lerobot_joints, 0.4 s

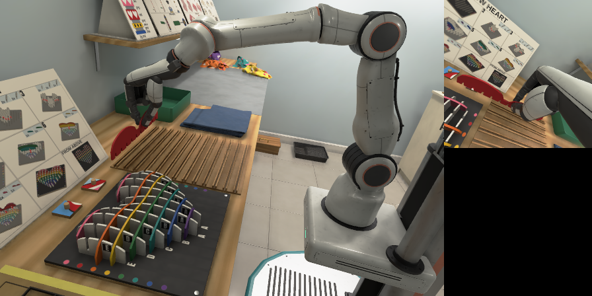R joints -10 11 92 -25 42 9, 722 111 978, 8 -1 -100, 100 -2 8, 0, tips 21 57 176, 23 77 177, 9 64 89, -15 60 80, -31 59 73. Torso joints 354. Base. Camera 344 783 1302, 17 -87 -46, -96 -25 12
{"j1.pos": -10.5, "j2.pos": 11.0, "j3.pos": 92.2, "j4.pos": -24.5, "j5.pos": 42.0, "j6.pos": 8.7, "grip.pos": 0, "thumb_x.pos": 21.2, "thumb_y.pos": 57.2, "thumb_z.pos": 175.8, "index_x.pos": 23.2, "index_y.pos": 76.9, "index_z.pos": 177.5, "middle_x.pos": 9.1, "middle_y.pos": 64.2, "middle_z.pos": 89.3, "ring_x.pos": -14.6, "ring_y.pos": 60.0, "ring_z.pos": 80.1, "little_x.pos": -31.2, "little_y.pos": 59.5, "little_z.pos": 72.7, "t1.pos": 354.1, "forward.pos": 0.0, "left.pos": 0.0, "turn_left.pos": 0.0}

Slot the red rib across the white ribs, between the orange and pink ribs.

{"j1.pos": -21.4, "j2.pos": 10.5, "j3.pos": 92.8, "j4.pos": -35.5, "j5.pos": 46.1, "j6.pos": 23.4, "grip.pos": 0, "thumb_x.pos": 22.4, "thumb_y.pos": 70.5, "thumb_z.pos": 171.5, "index_x.pos": 25.0, "index_y.pos": 64.8, "index_z.pos": 173.3, "middle_x.pos": 9.1, "middle_y.pos": 64.3, "middle_z.pos": 89.2, "ring_x.pos": -14.1, "ring_y.pos": 59.6, "ring_z.pos": 80.6, "little_x.pos": -30.4, "little_y.pos": 59.1, "little_z.pos": 72.9, "t1.pos": 354.1, "forward.pos": 0.0, "left.pos": 0.0, "turn_left.pos": 0.0}
